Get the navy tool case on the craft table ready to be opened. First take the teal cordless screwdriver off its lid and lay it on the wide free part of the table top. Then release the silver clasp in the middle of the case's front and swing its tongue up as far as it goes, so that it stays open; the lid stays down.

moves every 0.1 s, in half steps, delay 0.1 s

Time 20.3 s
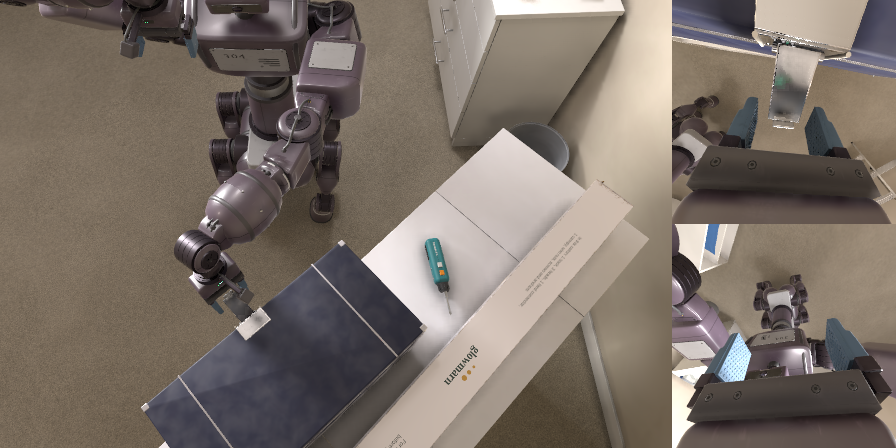C567 R417694420499600500400499502094e342676451 L443777319520595477425500433060e481739402

L500498500
L495490506
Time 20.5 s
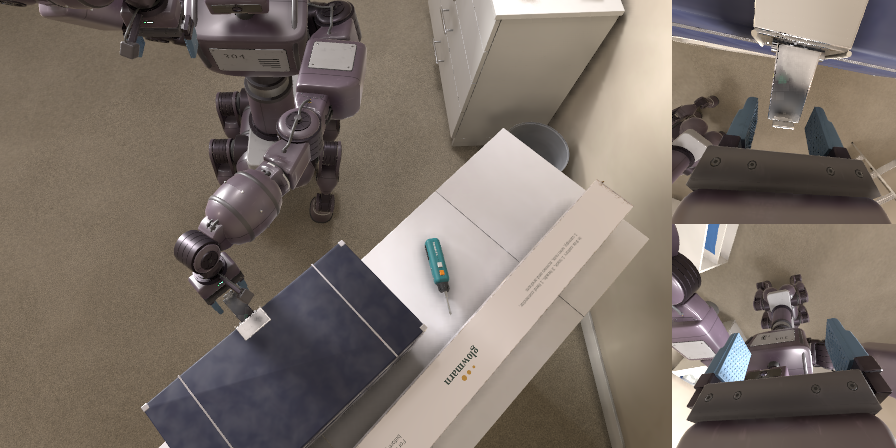C567 R417694420499600500400499502094e342676451 L443777319520595477426500433060e481739402

L489478514
L480460525
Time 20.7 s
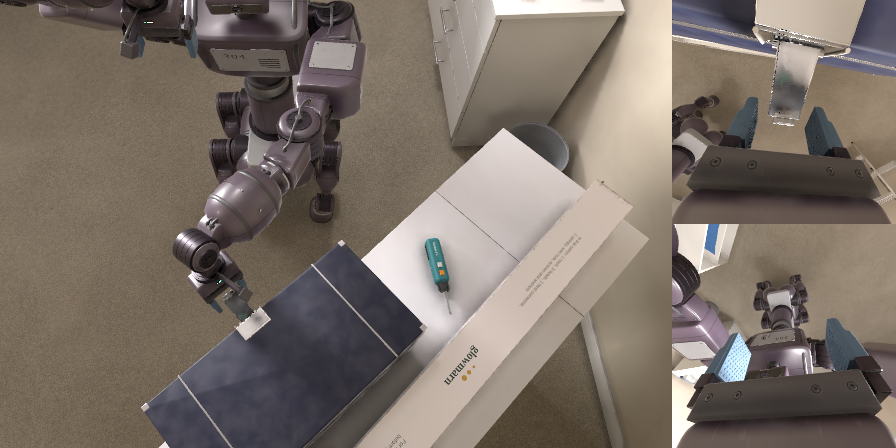C567 R417694420499600500400499502094e342676451 L441774321520595477426500433060e482738402

L471444533
L464436538
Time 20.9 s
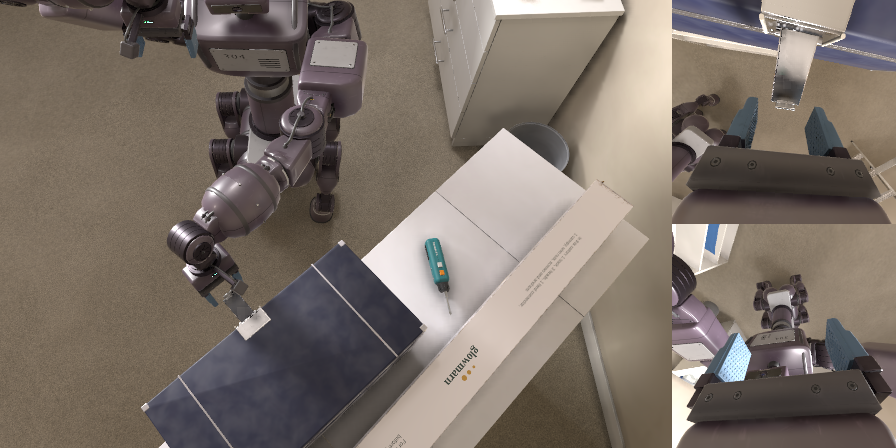C567 R417694420499600500400499502094e342676451 L437767325520595477425500433060e482734402

L467438538
L477454528
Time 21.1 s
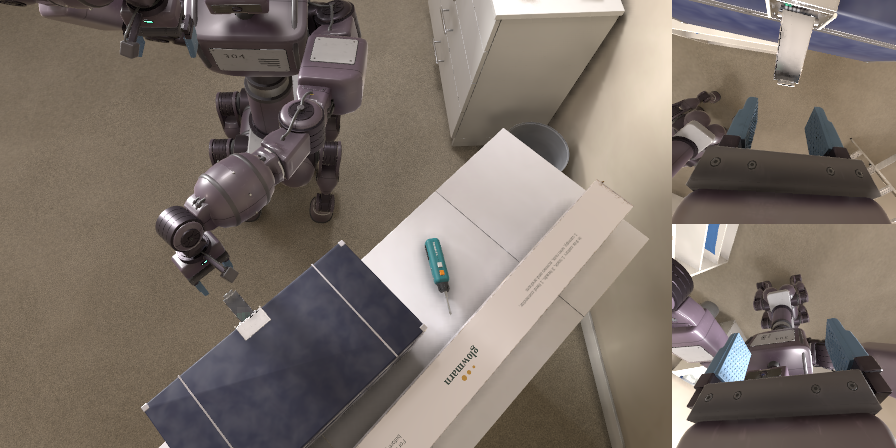C567 R417694420499600500400499502094e342676451 L434761329520595477425500433060e482730403

L486472517
L492488507
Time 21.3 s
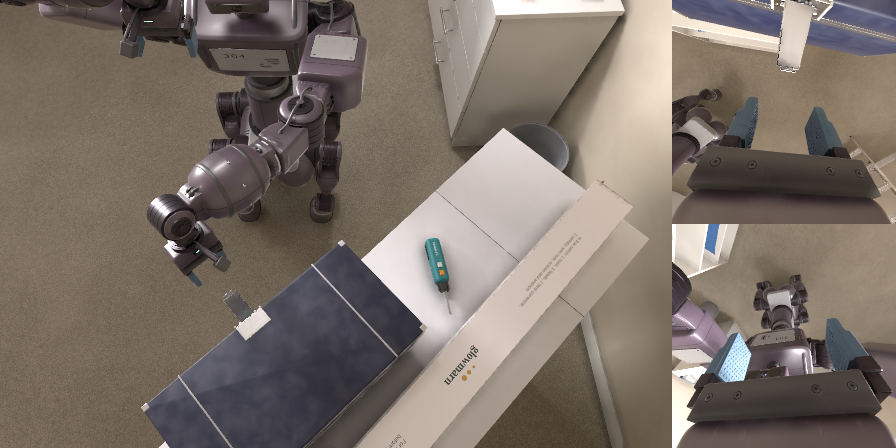C567 R417694420499600500400499502094e342676451 L433758330520595477426500433060e482729403

L496496502
hold
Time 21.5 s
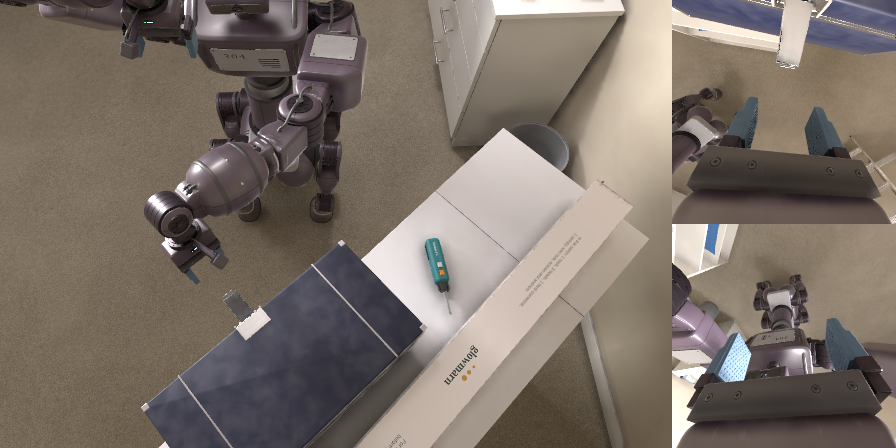C567 R417694420499600500400499502094e342676451 L432758330520595477426500433060e481728404

hold
hold
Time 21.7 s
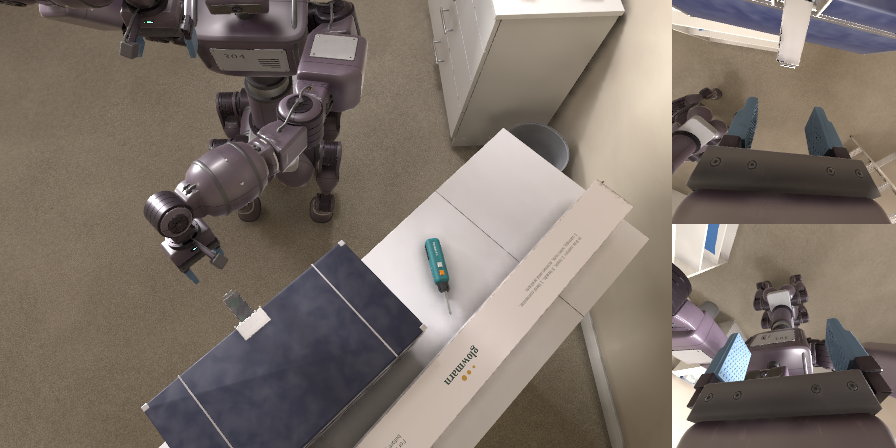C567 R417694420499600500400499502094e342676451 L433758330520595477426500433060e481728404

hold
hold
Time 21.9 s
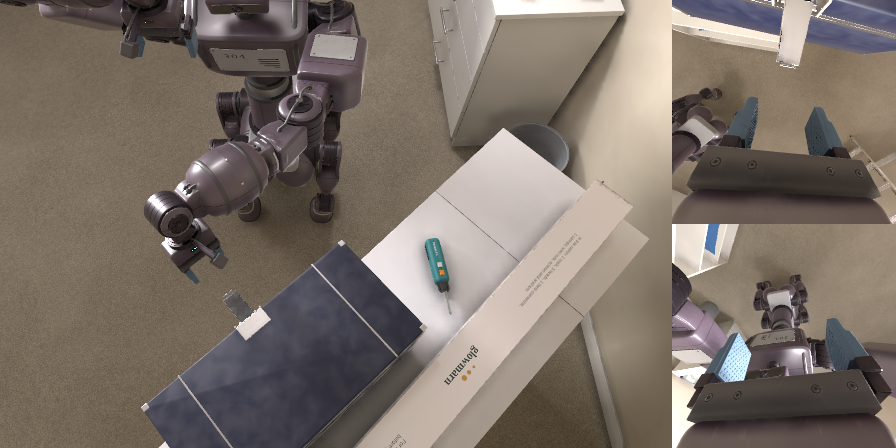C567 R417694420499600500400499502094e342676451 L433758330520595477426500433060e481728404

hold
hold
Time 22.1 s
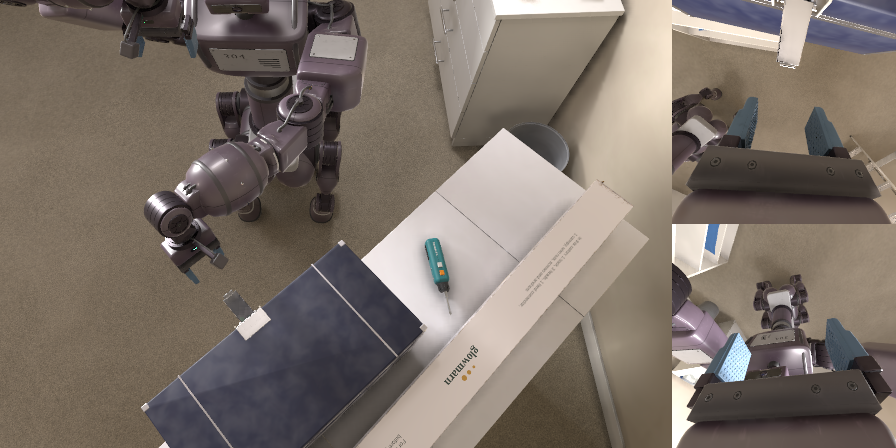C567 R417694420499600500400499502094e342676451 L433758330520595477426500433060e482728404

hold
hold
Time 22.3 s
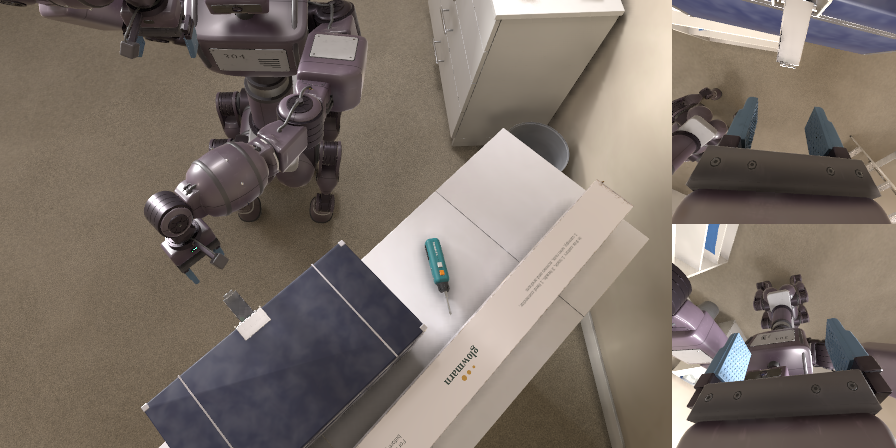C567 R417694420499600500400499502094e342676451 L433758330520595477426500433060e482728404

done
